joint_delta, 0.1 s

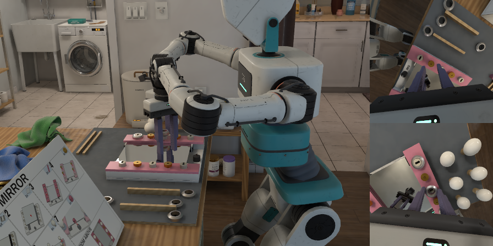R joints 105 41 -100 112 -79 86 -66, 411 -155 81, 0 0 -100, -69 -72 0, 41. L joints 95 29 -81 107 97 -99 16, 406 88 116, 0 0 -100, 89 46 0, 38. Torso joints 293. Base. Camera 430 1302 651, -6 -94 -35, -100 7 -2

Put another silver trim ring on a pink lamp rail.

R498500499501497498500493 B500500500
